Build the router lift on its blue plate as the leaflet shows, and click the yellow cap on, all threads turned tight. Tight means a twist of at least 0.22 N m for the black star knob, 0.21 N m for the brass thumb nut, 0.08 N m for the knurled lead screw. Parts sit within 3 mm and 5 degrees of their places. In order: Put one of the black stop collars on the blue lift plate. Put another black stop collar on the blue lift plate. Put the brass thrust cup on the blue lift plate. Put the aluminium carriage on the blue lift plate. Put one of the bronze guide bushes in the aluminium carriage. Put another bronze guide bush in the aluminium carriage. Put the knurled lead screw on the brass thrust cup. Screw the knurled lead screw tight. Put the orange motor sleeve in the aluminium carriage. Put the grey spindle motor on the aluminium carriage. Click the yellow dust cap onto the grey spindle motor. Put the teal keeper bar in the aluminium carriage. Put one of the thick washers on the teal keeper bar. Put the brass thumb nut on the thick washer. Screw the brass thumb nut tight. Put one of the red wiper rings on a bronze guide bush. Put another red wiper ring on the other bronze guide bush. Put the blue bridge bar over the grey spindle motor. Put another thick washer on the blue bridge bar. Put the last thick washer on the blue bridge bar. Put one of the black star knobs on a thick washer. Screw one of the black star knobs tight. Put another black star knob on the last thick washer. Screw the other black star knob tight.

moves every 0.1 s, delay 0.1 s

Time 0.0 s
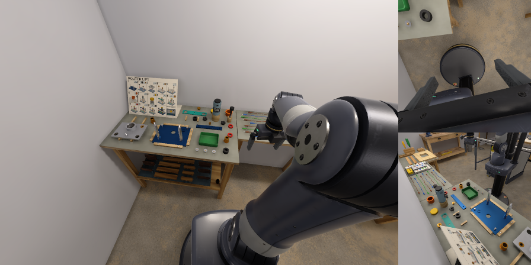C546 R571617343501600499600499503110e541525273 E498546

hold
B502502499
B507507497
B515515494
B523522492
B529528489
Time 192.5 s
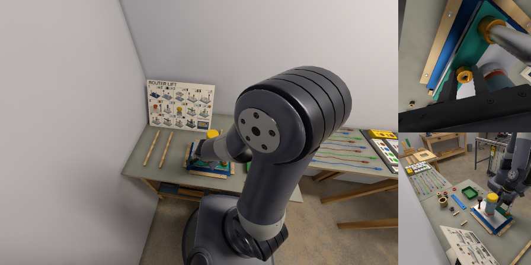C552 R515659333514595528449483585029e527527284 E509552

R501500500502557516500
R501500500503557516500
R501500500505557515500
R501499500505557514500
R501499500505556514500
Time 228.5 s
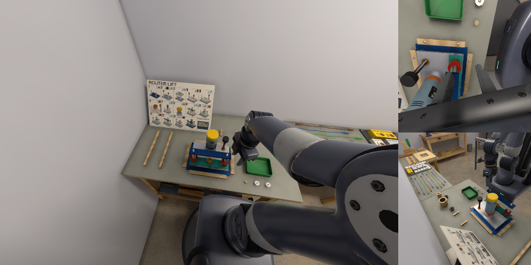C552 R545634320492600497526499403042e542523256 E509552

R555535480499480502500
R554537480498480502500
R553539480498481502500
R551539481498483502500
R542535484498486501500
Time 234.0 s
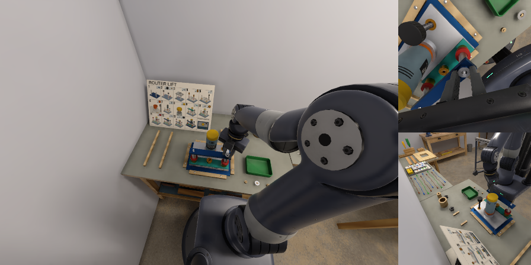C552 R533636328491599486579499439022e542524272 E509552

R500501499500500500500
hold
R501501499499500500514
hold
hold
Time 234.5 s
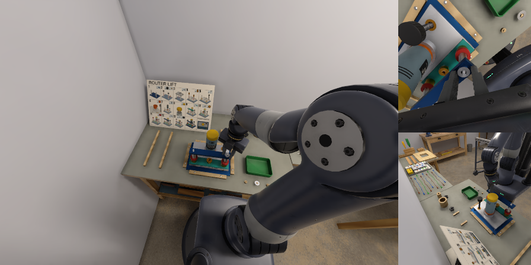C552 R534636328491599486579498439031e542524272 E509552

hold
hold
hold
R502488499500500500506
R507478496
R523491487500499501500
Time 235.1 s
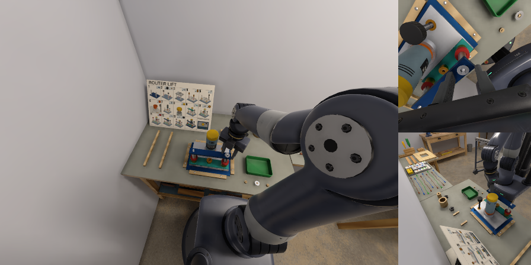C552 R535632327491599486579498439041e543523268 E509552

R539513479500498501500
R544526477500498500500
R543532477
R542535477500498500500
R541536478
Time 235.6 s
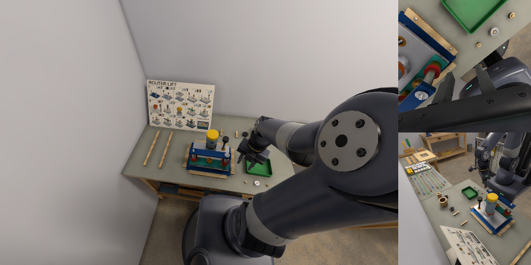C552 R554643316490598486581500441041e545523269 E509552

R539538479500498499500
R536538480500498499500
R529533484
R520527489499499499500
R510515494
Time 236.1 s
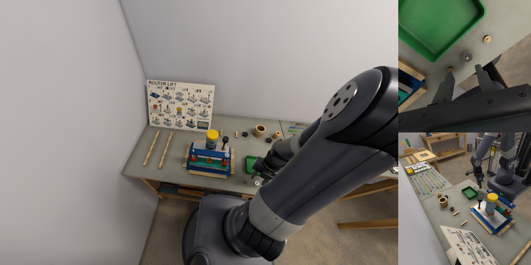C552 R573663306490598485583500444041e560529287 E509552

R504504498500499500500
hold
R500500500
R500502501
R500509502
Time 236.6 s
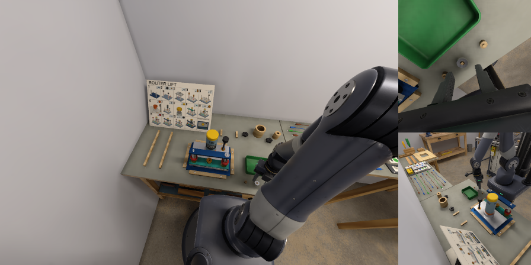C552 R574665305490598485583500445041e562529287 E509552

R500516502
R500516502
R500511501
R500506500
hold
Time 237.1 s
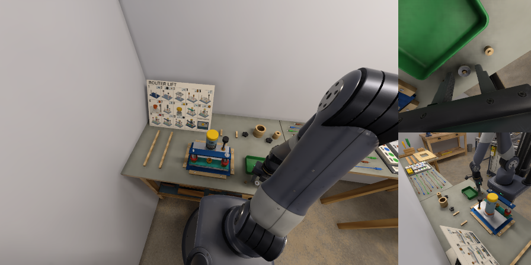C552 R574671306490598485583500445041e566533295 E509552

hold
R500499499500500500460
hold
hold
hold
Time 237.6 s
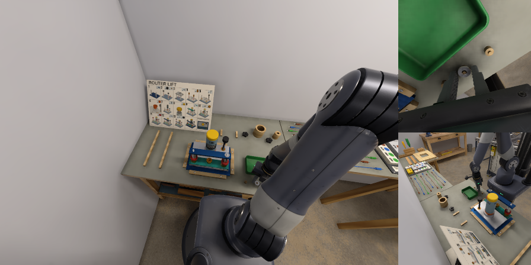C552 R574672306490598485583500445024e566533295 E509552

hold
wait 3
R499483500
R496465501
R489452503500499500500
R481447506500498500500
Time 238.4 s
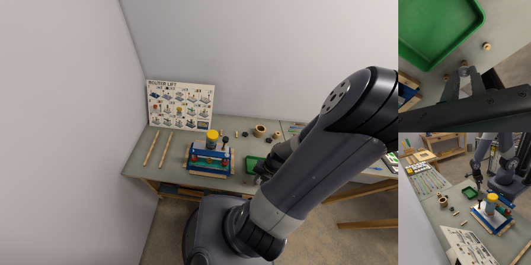C552 R573661307490598485583500445022e556527282 E509552

R470448510500498500500
R462454512500498500500
R456460515500498501500
R451466517499498501500
R448472518499498501500
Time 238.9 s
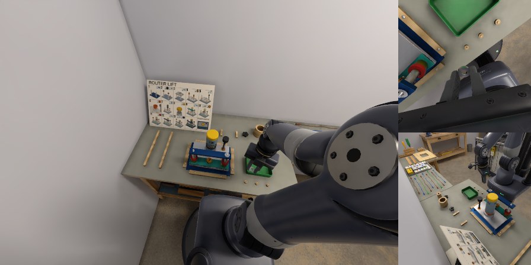C552 R556637312492599485585499448022e544523262 E509552

R445477519500498501500
R443482519500498502500
R443486520500498502500
R441490520500498501500
R440494520500498501500
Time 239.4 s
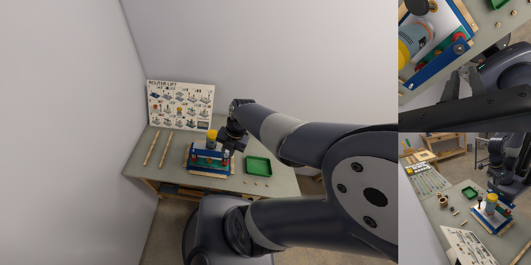C552 R524625324493599484587499451022e541523264 E509552

R441500521500498501500
R444506520
R457514514500499501500
R473520509
R488514504
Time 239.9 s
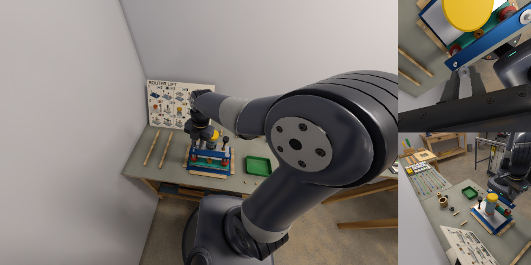C552 R496628333493598484589499454022e532526280 E509552

hold
hold
R501500500
hold
hold
R501506500
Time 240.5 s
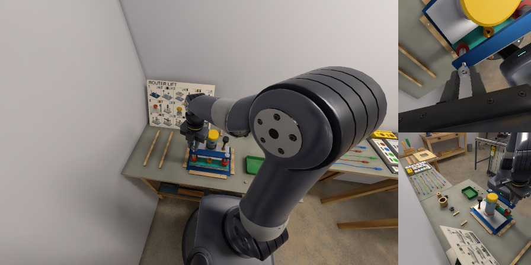C552 R494630334493598484589499454022e531526281 E509552

R501513499501500499500
R501515499
R501512500
R501507500
hold
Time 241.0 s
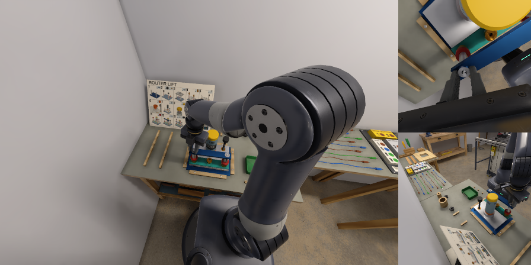C552 R494636334494599485589499454022e530527284 E509552

hold
R501501499500500500514
hold
hold
hold
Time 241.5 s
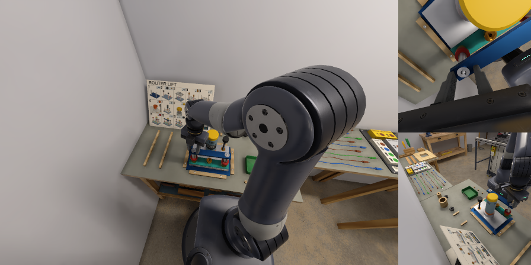C552 R494636334494599485589499454035e529527284 E509552

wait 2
R501483501500498500500
R504465503500494500523
R519457510501488500500
R535459519501482500500
R547471527502478499500
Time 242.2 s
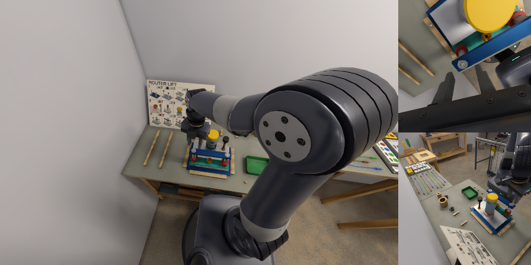C552 R500622338496599485594499466050e535525278 E509552

R554484532502475499500
R557495534502473499500
R557503534503472500500
R556510533503471500500
R556514534503470500500
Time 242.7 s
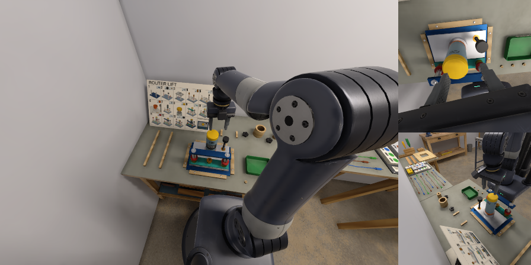C552 R529617355502599489599500515059e540527286 E509552

R554519533503470500500
R554524532503470501500
R551529531503470501500
R549534531503471501500
R545539528503472502500
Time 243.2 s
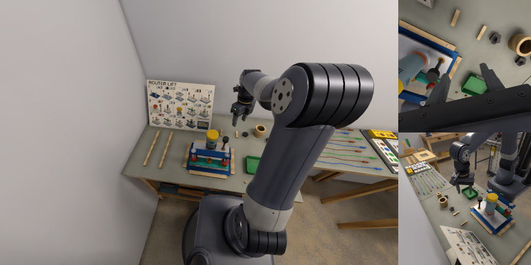C552 R558629373504600495575501566059e548534303 E509552

R541544525503473502500
R534551521502475501500
R527555516502478501500
R517551510502482501500
R508540504501487501500
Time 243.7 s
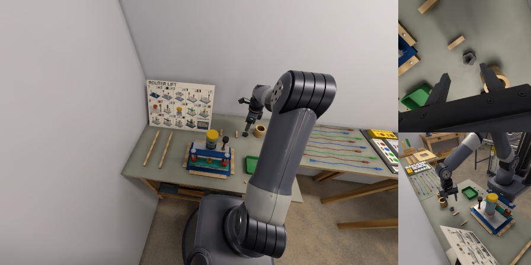C552 R576655384501600498538501593059e559548320 E509552

R502522501
R500507500501498500500
hold
hold
hold
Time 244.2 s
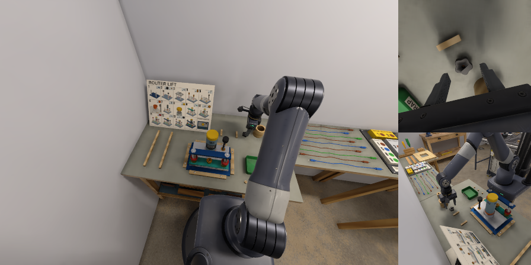C552 R577663385500600499529500596059e560551323 E509552

hold
R500499498
hold
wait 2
R499511498
R498522498
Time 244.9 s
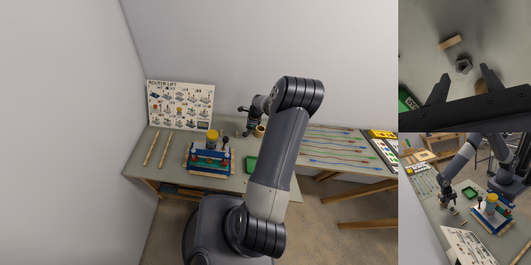C552 R577665385500600499529500596059e560552324 E509552

R498523499
R499517499
R500509499
hold
hold
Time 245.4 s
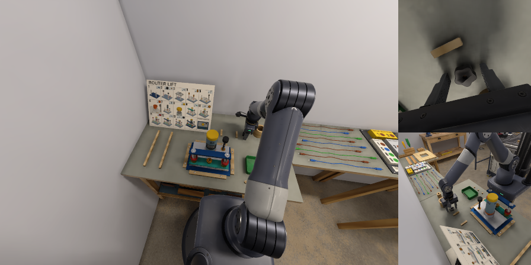C552 R577673385500600499529501596059e561556327 E509552

R500499499500500500460
R500499499500500500460
R500499499500500500460
R500499499500500500460
R500500499500500500464
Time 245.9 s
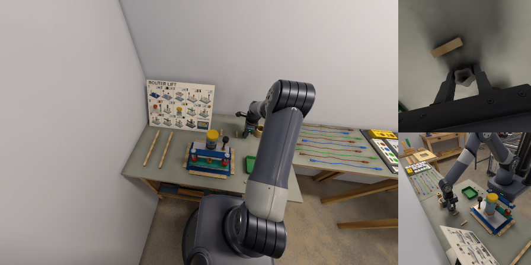C552 R577673385500600499529501596036e561556327 E509552

hold
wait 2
R496483494
R491466486500499500500
R482457475500498500500
R474457464500497500500
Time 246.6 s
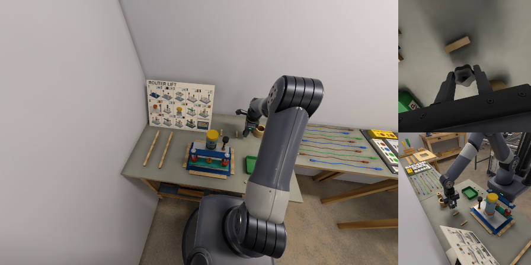C552 R572661379501600499528500596035e557546318 E509552

R470459459500497500500
R468461457499497500500
R467463455499496500500
R466465454499496501500
R466466453499496501500
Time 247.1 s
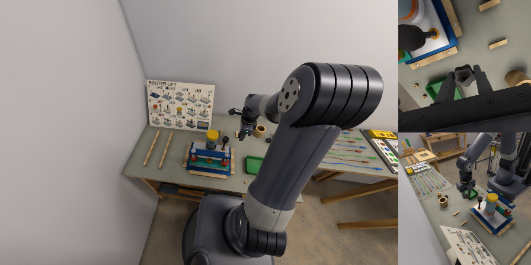C552 R556642358501600500522500598035e548531297 E509552

R465468453500496500500
R464472452500497500500
R465477453499497501500
R473491463
R482505474499499500500
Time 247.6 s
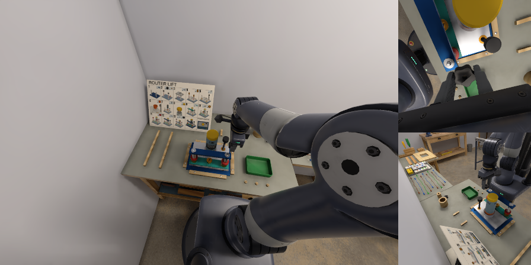C552 R537628332501600500516500599035e543523262 E509552

R491507487
hold
R500500500500500501500
hold
hold
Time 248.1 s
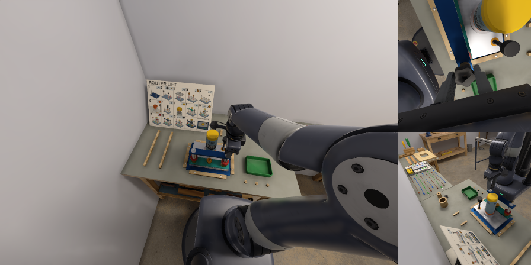C552 R534630328501600499515501599035e543523261 E509552

hold
hold
hold
R501500501
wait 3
R501503499500500499500
R501508499
R501509499
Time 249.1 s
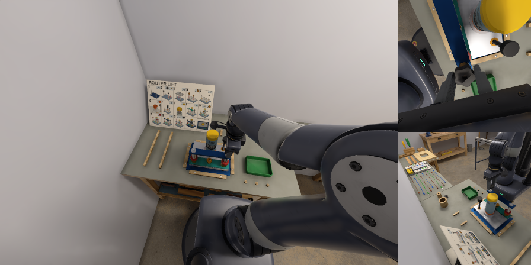C552 R534631328501600499515500599035e542523261 E509552

R501508500
hold
R501501500
hold
hold
R501501500500523500500
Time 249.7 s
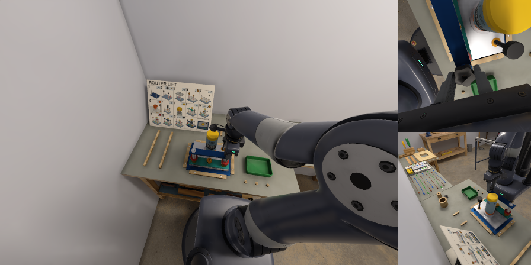C552 R534634328502600499515501599035e542523264 E509552

R501501500500547500500
R501501500500555500500
R501501500500556500500
R500501500500557500500
R500501500501557500500
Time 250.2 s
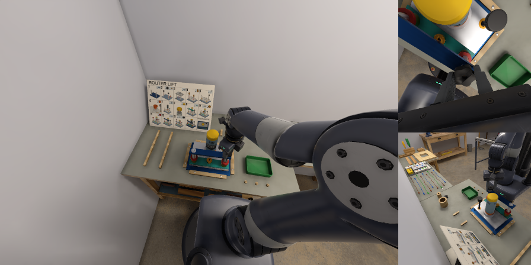C552 R534634328501600498579500561035e542523264 E509552

R500500500501557500500
R500500500501556500500
R501500500501556500500
R501500500501555500500
R501500500501555499500
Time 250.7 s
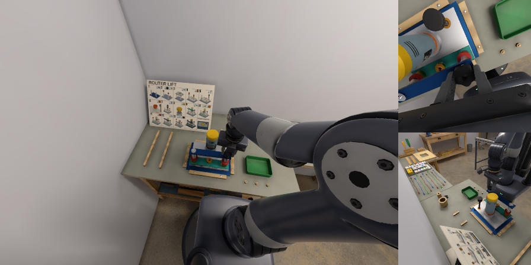C552 R534634328500600499592499461035e542523264 E509552

R501500500501555499500
R501500500501555499500
R501500500500556499500
R501500500500555499500
R501500500500556499500
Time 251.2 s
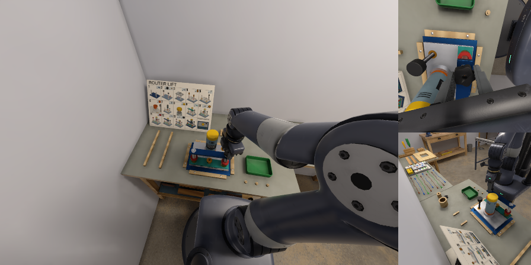C552 R534634328500600499511499401035e542523264 E509552

R501500500500556499500
R501499500499555499500
R501499500499556499500
R501499500499551499500
R501499500499532499500
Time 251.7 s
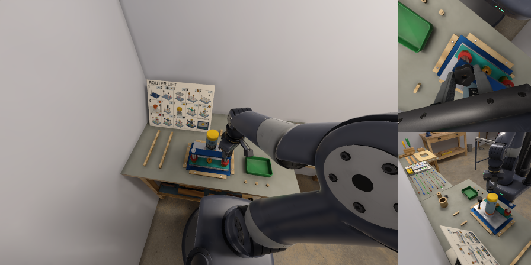C552 R534634329500600500414500449035e542523263 E509552

R501499500499512499500
hold
hold
R501499500499500500512
hold
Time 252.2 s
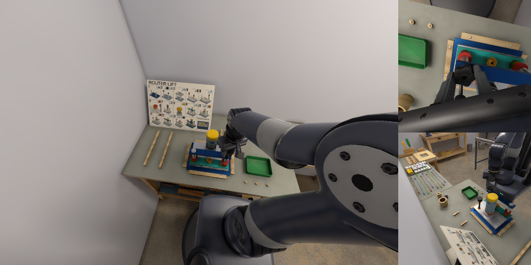C552 R534634329501600500406501467036e542523263 E509552

hold
hold
R500500499500496500500
R500501499500476500500
R501501499500454500500
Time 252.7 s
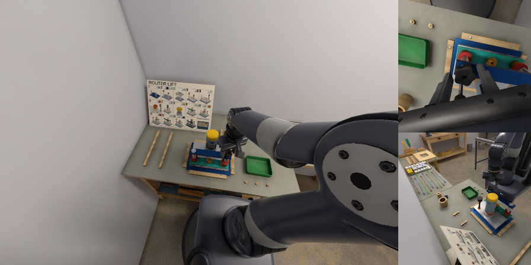C552 R534634329501600499406500465047e542523264 E509552

R501500500500444500500
R501500500500443500500
R500500500500443500500
R500500499500444500500
R501499499500443500500
